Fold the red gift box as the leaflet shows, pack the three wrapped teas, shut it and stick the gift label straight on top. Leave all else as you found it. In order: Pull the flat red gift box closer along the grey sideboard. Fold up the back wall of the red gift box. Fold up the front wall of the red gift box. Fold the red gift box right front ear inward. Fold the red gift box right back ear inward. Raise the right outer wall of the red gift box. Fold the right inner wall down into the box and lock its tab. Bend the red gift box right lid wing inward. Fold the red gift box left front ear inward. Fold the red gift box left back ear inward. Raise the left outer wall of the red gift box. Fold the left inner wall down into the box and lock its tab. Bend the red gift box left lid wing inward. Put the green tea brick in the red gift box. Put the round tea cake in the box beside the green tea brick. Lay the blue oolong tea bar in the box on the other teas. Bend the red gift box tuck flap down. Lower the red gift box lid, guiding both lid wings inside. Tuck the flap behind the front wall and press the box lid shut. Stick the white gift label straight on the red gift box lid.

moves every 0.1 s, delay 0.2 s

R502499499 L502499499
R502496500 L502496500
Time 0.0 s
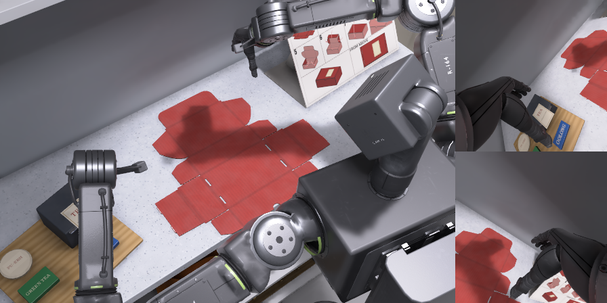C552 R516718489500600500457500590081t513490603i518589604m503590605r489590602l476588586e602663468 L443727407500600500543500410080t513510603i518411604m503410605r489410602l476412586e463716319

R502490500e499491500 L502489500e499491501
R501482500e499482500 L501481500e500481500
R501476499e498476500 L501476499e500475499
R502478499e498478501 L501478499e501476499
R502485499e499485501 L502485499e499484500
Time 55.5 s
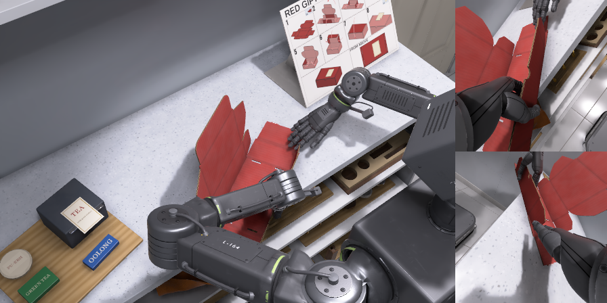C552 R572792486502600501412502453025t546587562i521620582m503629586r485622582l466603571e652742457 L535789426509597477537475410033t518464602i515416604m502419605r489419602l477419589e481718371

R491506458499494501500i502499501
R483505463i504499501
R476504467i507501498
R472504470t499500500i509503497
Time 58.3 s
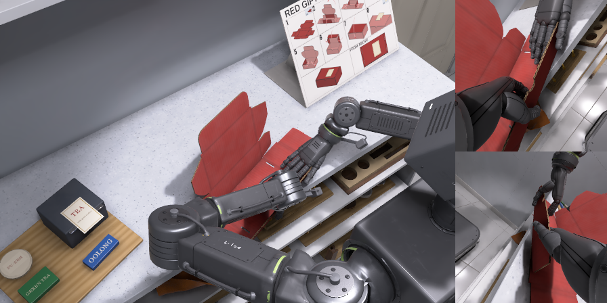C552 R562795462497600497418496443024t546588562i521620583m504629586r485622582l466603571e649748454 L535789425509597477537475410031t518465602i514421605m503421605r489419602l477419589e481718371

Ri501501498
Rt497501501i501501498
hold
Rt496501501
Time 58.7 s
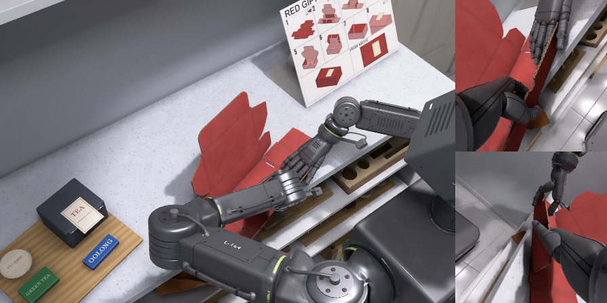C552 R562795462498600497418496443025t548587562i523620582m504629586r485622582l466603571e649748454 L535789425509597477537475410031t518465602i514421605m503421605r489419602l477419589e481718371

Rt494502500i500502497
Rt496502500i500502496
Rt495502500i500502496
Ri500502496
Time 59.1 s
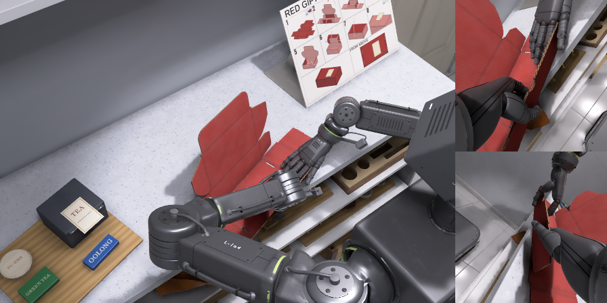C552 R562795462498600497418496443025t547587563i523619583m504629586r485622582l466603571e649748454 L535789425509597477537475410031t518465602i514421605m503421605r489419602l477419589e481718371

Ri500502495
Ri500503494
Ri500503494
R499504499t496502499i499501495
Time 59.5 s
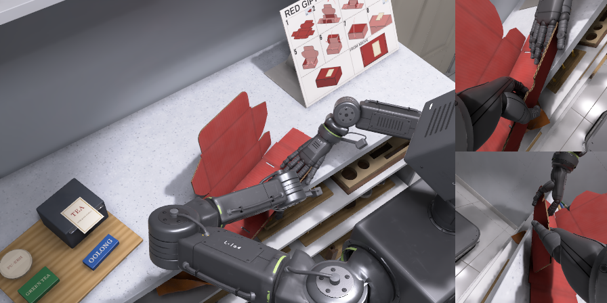C552 R562795462498600497418496443026t548587563i523621581m504629586r485622582l466603571e649748454 L535789425509597477537475410031t518465602i514421605m503421605r489419602l477419589e481718371

R509502505t496502499i499501497
R521501514t495502499i500500499
R528500520t495502500i500500501
R529500523
